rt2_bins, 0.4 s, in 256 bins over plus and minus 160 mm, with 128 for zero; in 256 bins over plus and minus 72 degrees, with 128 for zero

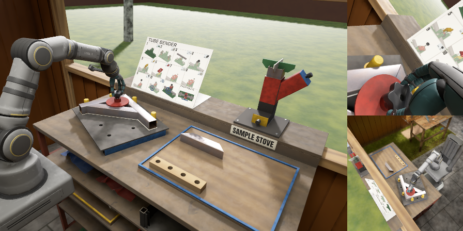R 580 120 127, -11 -2 -99, 97 23 -11, 42, tips 13 11 104, 18 66 105, 3 66 105. Base. Camera -134 -716 604, 72 50 -48, 59 -81 4

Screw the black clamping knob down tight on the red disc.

0 129 127 128 128 128 39 167 128 128 128 128 128 128 128 128 128 128 128 128
